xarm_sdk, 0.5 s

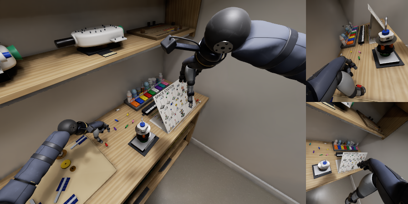R 492 -129 527, 0 0 -100, 100 0 0, 96, tips 15 -12 123, 21 106 124, 4 106 125, -13 107 122, -28 104 102. L 574 262 147, -7 -26 -96, -95 31 -1, 40, tips 15 -9 124, 15 -85 125, 6 -43 74, -10 -40 66, -21 -39 59. Base. Head -2 41. Camera 135 -3 776, 76 -3 -65, -3 -100 0
right.set_servo_cartesian([492.1, -129.2, 527.4, -180.0, -0.1, 90.0])
right.set_gripper_position(850)
right.move_thumb(14.9, -12.0, 123.1)
right.move_index(21.1, 105.7, 124.2)
right.move_middle(3.9, 106.3, 125.3)
right.move_ring(-12.5, 106.7, 121.6)
right.move_little(-28.1, 104.4, 102.2)
left.set_servo_cartesian([574.3, 261.7, 146.8, -179.5, -15.6, -107.9])
left.set_gripper_position(358)
left.move_thumb(14.8, -8.7, 124.2)
left.move_index(14.7, -84.8, 125.0)
left.move_middle(5.9, -43.5, 74.1)
left.move_ring(-9.9, -40.4, 66.4)
left.move_little(-21.2, -39.3, 59.2)
base.move(0.0, 0.0, 0.0)
head.move(-2.0, 40.7)

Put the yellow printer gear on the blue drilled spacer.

right.set_servo_cartesian([492.2, -129.3, 527.4, -180.0, 0.0, 90.0])
left.set_servo_cartesian([534.4, 366.9, 111.1, -179.5, -15.2, -100.6])
left.set_gripper_position(362)
left.move_thumb(14.9, -8.4, 124.2)
left.move_index(14.4, -85.2, 124.9)
left.move_middle(5.9, -43.5, 74.2)
left.move_ring(-9.9, -40.5, 66.3)
left.move_little(-21.0, -39.2, 59.2)
base.move(-0.2, 0.0, 0.0)
